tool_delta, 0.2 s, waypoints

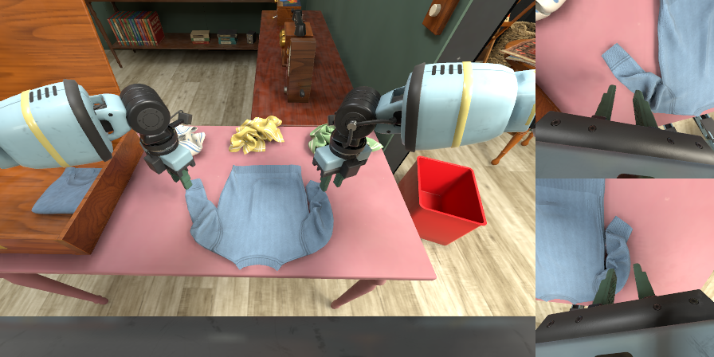R 159 443 329, -1 100 -1, 94 1 35, 30. L -219 442 339, 1 100 0, 82 -1 -57, 30. Base. Head 0 52. Camera 535, 0 79 62, 100 0 0

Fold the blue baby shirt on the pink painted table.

R531518499500501493500 L519468498501501510500 B500500500
